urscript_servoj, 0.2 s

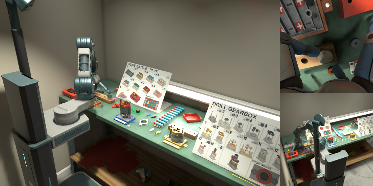R joints -7 -36 21 115 0 44 13, 480 258 29, 0 0 -100, 87 50 0, 46, tips 0 -33 128, 124 0 138, 0 33 127, -124 0 138. Torso joints 577. Base. Camera -574 -1098 791, 70 58 -41, 64 -77 1
servoj([-0.1160, -0.6336, 0.3579, 2.0155, -0.0014, 0.7713, 0.2280])
rq_move(181)
set_thumb([0.000, -0.033, 0.128])
set_index([0.124, 0.000, 0.138])
set_middle([0.000, 0.033, 0.127])
set_ring([-0.124, 0.000, 0.138])
set_torso([0.577])
set_base([0.000, 0.000, 0.0000])

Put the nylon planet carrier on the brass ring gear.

servoj([-0.1147, -0.6356, 0.3789, 2.0266, 0.0008, 0.7387, 0.2241])
set_ring([-0.125, 0.000, 0.138])
set_base([0.000, 0.000, -0.0004])
